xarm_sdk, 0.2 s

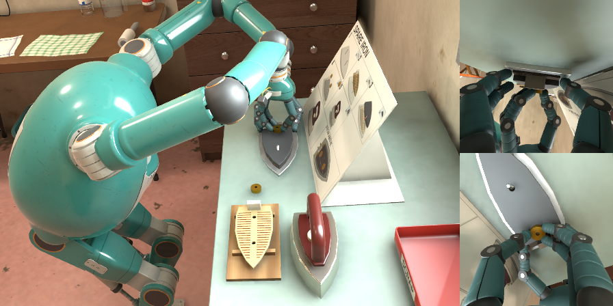R 493 17 44, 0 0 -100, -89 45 0, 15, tips 0 -16 145, 12 17 146, -12 15 146. L 492 46 23, -9 -79 -61, 99 -4 -9, 76, tips 0 47 146, 12 -47 147, -12 -46 146. Base. Camera 491 -1167 830, -9 80 -59, 99 4 -9
right.set_servo_cartesian([493.1, 17.3, 44.3, 180.0, 0.2, -116.5])
right.set_gripper_position(103)
right.move_thumb(0.0, -16.4, 145.0)
right.move_index(11.5, 16.9, 146.3)
right.move_middle(-11.5, 15.1, 145.7)
left.set_servo_cartesian([491.5, 46.3, 23.2, -171.3, 52.1, 94.3])
left.set_gripper_position(515)
left.move_thumb(0.0, 47.3, 145.5)
left.move_index(11.5, -46.9, 146.8)
left.move_middle(-11.5, -45.5, 146.4)
base.move(0.0, 0.0, 0.0)

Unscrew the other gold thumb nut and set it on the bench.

right.set_servo_cartesian([493.3, 16.9, 43.5, 179.8, -0.5, -87.5])
right.set_gripper_position(0)
right.move_thumb(0.0, -4.4, 140.0)
right.move_index(11.5, 7.2, 143.5)
right.move_middle(-11.5, 7.1, 142.7)
left.set_servo_cartesian([491.2, 47.5, 15.9, -171.3, 51.6, 94.1])
left.set_gripper_position(414)
left.move_thumb(0.0, 23.2, 142.5)
left.move_index(11.5, -5.6, 137.6)
left.move_middle(-11.5, -45.9, 146.4)
